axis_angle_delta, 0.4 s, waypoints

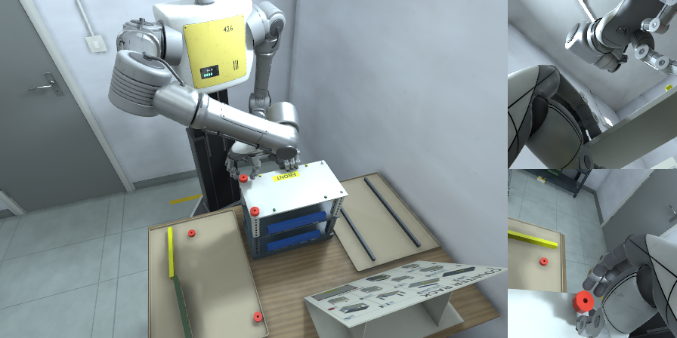R 489 -109 281, 0 1 -100, -69 -73 -1, 33, tips 15 26 134, 25 75 135, 6 76 136, -11 43 71. L 535 33 271, 97 -24 -10, -9 3 -100, 25, tips 11 -2 133, 22 -42 120, 5 -43 116, -11 -41 117. Base. Camera 1001 -354 871, -62 34 -71, 50 87 -2

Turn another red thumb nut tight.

right position: -0.1 -0.2 -0.2; rotation: -0.01 -0.01 1.00 51.5; gripper: 3.3; thumb: 0.0 0.0 0.0; index: 0.0 0.0 0.0; middle: 0.0 0.0 0.0; ring: 0.0 0.0 0.0
left position: 0.0 0.0 0.0; rotation: -0.72 -0.02 -0.69 0.1; gripper: 2.4; thumb: 0.0 0.1 0.0; index: 0.0 0.1 0.0; middle: 0.0 0.0 0.0; ring: 0.0 0.0 -0.6
base: 0.0 0.0 0.0
